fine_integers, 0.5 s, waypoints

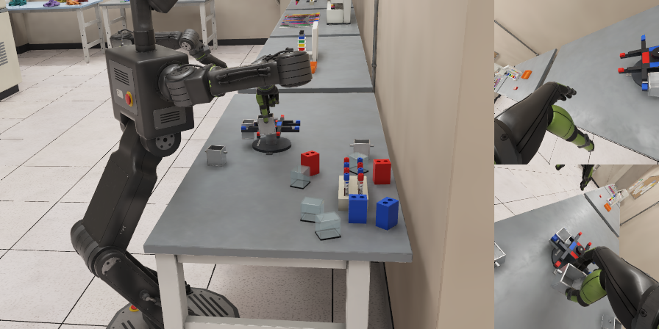R 397 -90 1013, 8 -5 -100, 55 83 0, 40, tips 15 18 124, 23 73 125, 6 73 125, -9 40 58, -21 40 52. L 421 274 1048, 0 0 -100, -100 0 0, 96, tips 15 12 123, 21 -106 124, 4 -106 125, -13 -107 122, -28 -104 102. Base. Camera -639 -1640 1606, 48 79 -38, 84 -54 -5
39663,-9030,101295,8788,29240,-338,4045,1501,1763,12419,2346,7318,12539,605,7299,12531,-944,4045,5751,-2122,4024,5232,42120,27438,104834,22212,-22192,23,9600,1506,1199,12309,2110,-10566,12423,400,-10620,12530,-1254,-10689,12154,-2814,-10437,10222,0,0,0

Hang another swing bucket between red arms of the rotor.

43023,-4532,101295,10195,28405,-644,2583,1641,4124,11851,2235,6151,12267,631,6018,12133,-951,4093,5698,-2076,4014,5239,42212,27538,104764,22220,-22197,-17,9600,1505,1198,12309,2109,-10565,12424,400,-10619,12530,-1254,-10689,12155,-2814,-10437,10222,-16,14,-2
